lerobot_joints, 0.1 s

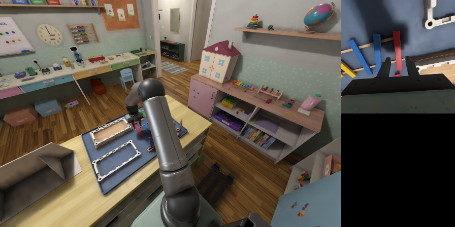R joints 22 45 16 89 -15 48 10, 609 -118 72, 0 0 -100, 19 98 0, 37. Torso joints 564. Base. Camera -6 94 733, 55 -50 -67, -67 -74 0
{"j1.pos": 22.4, "j2.pos": 44.9, "j3.pos": 15.9, "j4.pos": 88.9, "j5.pos": -15.2, "j6.pos": 48.3, "j7.pos": 9.8, "grip.pos": 34, "t1.pos": 564.2, "forward.pos": 0.0, "left.pos": 0.0, "turn_left.pos": 0.0}

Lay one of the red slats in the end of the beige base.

{"j1.pos": 22.0, "j2.pos": 46.5, "j3.pos": 15.3, "j4.pos": 89.0, "j5.pos": -15.6, "j6.pos": 46.6, "j7.pos": 10.1, "grip.pos": 34, "t1.pos": 564.2, "forward.pos": 0.0, "left.pos": 0.1, "turn_left.pos": 0.0}
